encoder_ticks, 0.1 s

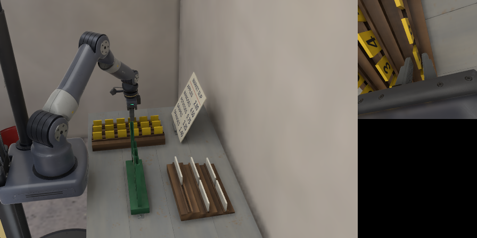R joints -54 62 69 0 49 54, 378 442 57, 0 0 -100, -1 100 0, 22. Torso joints 533. Base. Camera 295 -1202 1135, 16 82 -55, 98 -18 2
1431,2757,2828,2049,2606,2658,22,533,0,0,2048

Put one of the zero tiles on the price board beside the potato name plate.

1432,2772,2827,2049,2592,2657,22,533,0,0,2048
